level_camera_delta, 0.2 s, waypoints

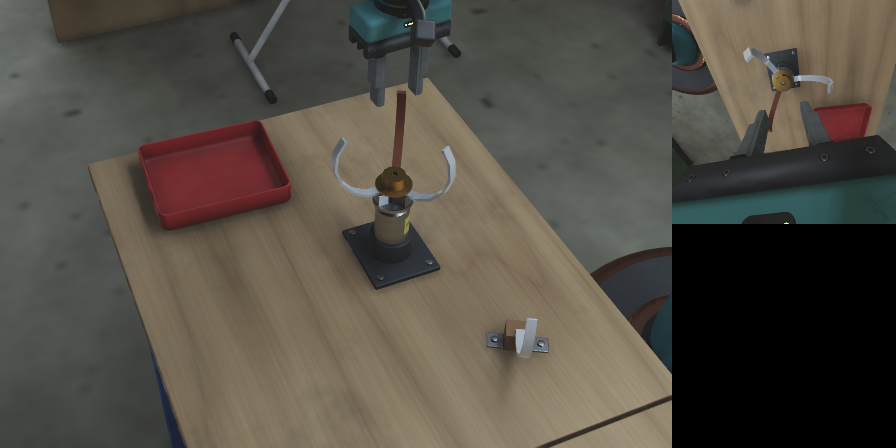R 72 703 955, 0 100 0, -90 0 -45, 42. Camera 988, 0 70 71, 100 0 0

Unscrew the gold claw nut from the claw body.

R500507500500499500500
